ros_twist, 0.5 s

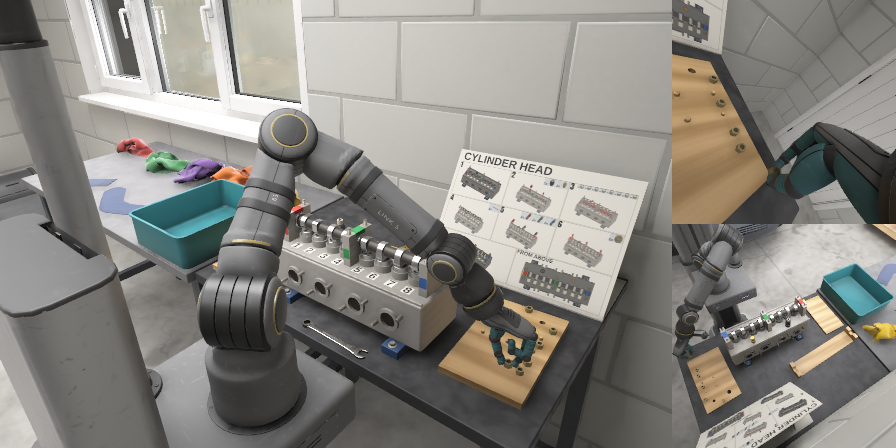R 390 -256 861, 0 0 -100, 36 -93 0, 3, tips 13 26 104, 13 47 106, 5 37 56. Base. Camera -247 -466 1433, 66 61 -44, 66 -75 -5

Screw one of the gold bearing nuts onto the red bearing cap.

twist: {linear: {x: 0.009, y: 0.073, z: 0.221}, angular: {x: -0.01, y: 0.01, z: 0.57}}
gripper: {position: 0.000}
thumb: {thumb_x: 0.000, thumb_y: 0.000, thumb_z: 0.000}
index: {index_x: 0.000, index_y: 0.000, index_z: 0.000}
middle: {middle_x: 0.000, middle_y: 0.001, middle_z: -0.006}
cmd_vel: {linear: {x: 0.000, y: 0.000}, angular: {z: 0.000}}
